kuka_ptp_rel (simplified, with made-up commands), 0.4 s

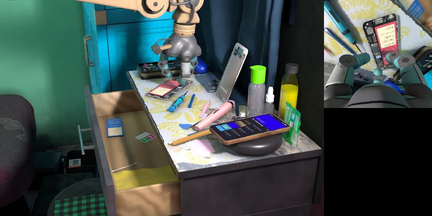R joints -54 84 104 4 95 -89, 470 631 802, -11 -3 -99, -79 61 7, 39, tips 0 -30 119, 26 15 120, -26 15 120. Torso joints 62. Camera 1159 -273 1224, -58 70 -42, 77 63 -3

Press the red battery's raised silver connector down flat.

PTP_REL {A1 1.58, A2 -5.30, A3 6.84, A4 6.57, A5 -4.95, A6 -9.29}
GRIP(21.8)
SET_thumb({thumb_x 0.0, thumb_y 3.8, thumb_z -0.1})
SET_index({index_x -3.5, index_y -2.1, index_z -0.1})
SET_middle({middle_x 3.5, middle_y -2.2, middle_z -0.1})
